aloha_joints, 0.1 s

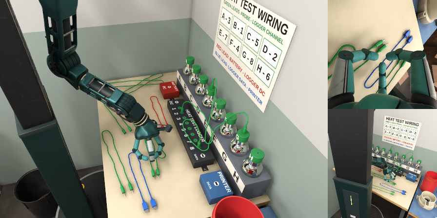R joints 55 -22 96 20 -40 89, 196 -238 48, -14 -56 -82, -95 -14 27, 20, tips 0 -19 137, 16 9 137, -16 9 137. Torso joints 837. Base. Camera -55 -745 797, 39 65 -65, 86 -51 1
[0.969, -0.389, 1.677, 0.352, -0.705, 1.551, 0.14, 0.000, -0.019, 0.137, 0.016, 0.009, 0.137, -0.016, 0.009, 0.137, 0.837, 0.000, 0.000, 0.000]

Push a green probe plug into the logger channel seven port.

[0.982, -0.376, 1.646, 0.361, -0.711, 1.519, 0.14, 0.000, -0.019, 0.136, 0.016, 0.009, 0.137, -0.017, 0.010, 0.137, 0.837, 0.000, 0.000, 0.000]
